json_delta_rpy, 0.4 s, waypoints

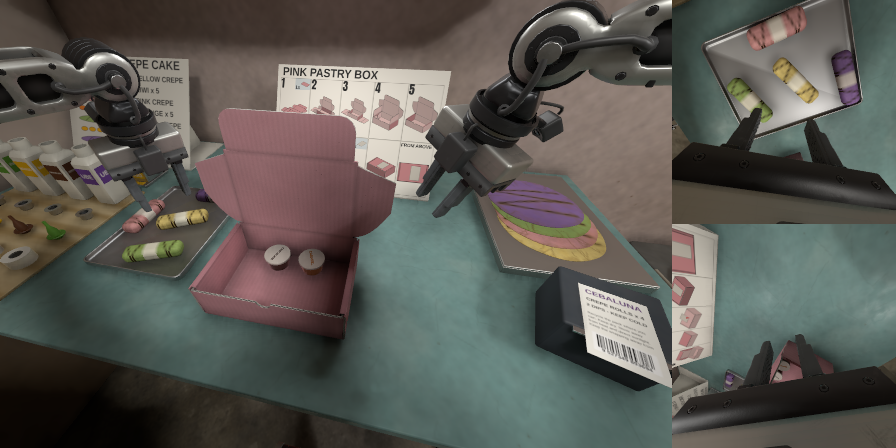R 461 -72 161, 17 25 -95, -76 -59 -29, 32. L 448 399 115, 8 12 -99, 84 -55 0, 60. Base. Camera 123 15 389, 74 14 -66, 18 -98 0

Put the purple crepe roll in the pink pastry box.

{"right": {"position": {"x": -0.1, "y": 0.0, "z": 0.3}}, "left": {"position": {"x": 123.2, "y": 5.0, "z": -22.3}, "rotation": {"roll": 0.9, "pitch": -0.8, "yaw": 28.8}}}
